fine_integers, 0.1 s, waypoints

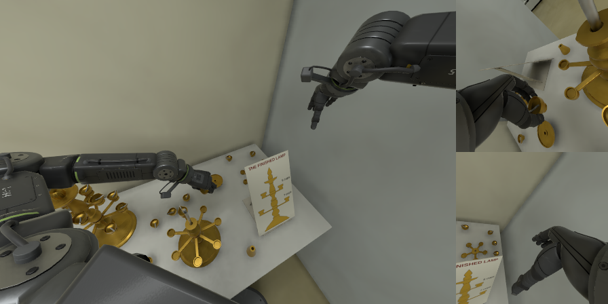R 556 -82 1206, 0 0 -100, 100 0 0, 81, tips 13 -10 103, 18 89 104, 3 90 105, -11 90 102, -24 88 86. L 395 210 914, 26 9 -96, -21 98 3, 29, tips 12 -17 104, 20 -59 105, 5 -58 105, -9 -36 47, -18 -35 43. Base. Camera 130 27 1440, 66 22 -72, 32 -95 0
55577,-8192,120576,-22208,-22207,46,8060,1253,-1036,10329,1775,8899,10427,331,8962,10528,-1055,8990,10218,-2367,8784,8576,39483,20996,91359,-2903,28596,899,2943,1242,-1672,10431,1964,-5937,10544,460,-5813,10516,-880,-3555,4728,-1824,-3500,4273,0,0,0

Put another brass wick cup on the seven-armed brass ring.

55563,-8119,120579,-22220,-22214,28,8060,1252,-1034,10329,1776,8898,10428,330,8961,10528,-1056,8989,10218,-2367,8783,8577,35566,20269,89961,-1456,28726,291,1516,1364,-2871,10175,1890,-5303,10420,458,-5200,10325,-802,-3485,4797,-1770,-3422,4337,-5,42,-14
